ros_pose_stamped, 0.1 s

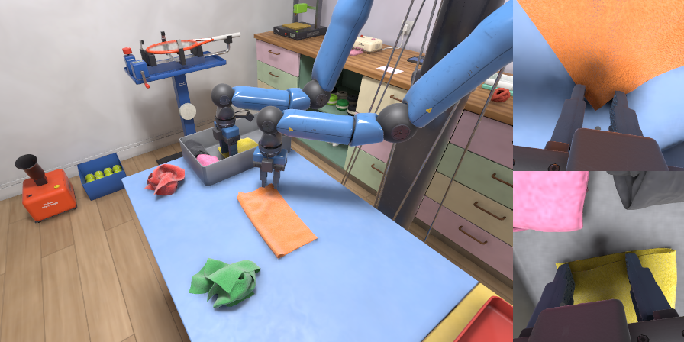R 476 -367 29, 0 0 -100, 0 -100 0, 56. L 446 -152 22, 1 1 -100, 65 -76 0, 29. Base. Camera 850 402 607, -42 -66 -62, -83 56 -3
right_pose: {position: {x: 0.4755, y: -0.3666, z: 0.0290}, orientation: {x: 1.000, y: -0.002, z: 0.002, w: 0.002}}
right_gripper: {position: 0.0562}
left_pose: {position: {x: 0.4457, y: -0.1518, z: 0.0223}, orientation: {x: -0.938, y: -0.348, z: -0.004, w: 0.003}}
left_gripper: {position: 0.0289}
base: {forward: 0.0000, left: 0.0000, turn_left: 0.000}

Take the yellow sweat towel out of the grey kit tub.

right_pose: {position: {x: 0.4752, y: -0.3678, z: 0.0239}, orientation: {x: 1.000, y: -0.002, z: 0.000, w: -0.001}}
left_pose: {position: {x: 0.4462, y: -0.1518, z: 0.0186}, orientation: {x: -0.937, y: -0.349, z: 0.000, w: 0.002}}
